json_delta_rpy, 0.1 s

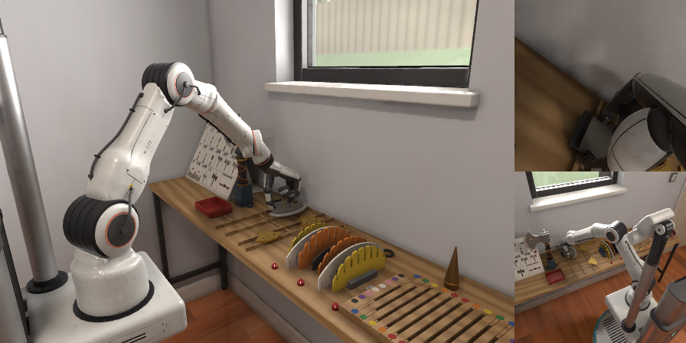R 723 273 27, 0 0 -100, 100 2 0, 35, tips 21 27 177, 22 105 178, 9 62 105, -14 57 94, -30 55 85. Base. Camera -50 -785 555, 51 81 -29, 84 -55 -4

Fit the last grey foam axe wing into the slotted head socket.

{"arm": {"position": {"x": -0.1, "y": -0.8, "z": 5.8}, "grip": 0.13, "thumb": {"thumb_x": 0.1, "thumb_y": 12.7, "thumb_z": -1.9}, "index": {"index_x": 1.0, "index_y": -12.3, "index_z": -2.9}, "middle": {"middle_x": 0.0, "middle_y": 0.1, "middle_z": -2.1}, "ring": {"ring_x": 0.0, "ring_y": 0.0, "ring_z": -1.9}, "little": {"little_x": 0.0, "little_y": -0.2, "little_z": -1.7}}}
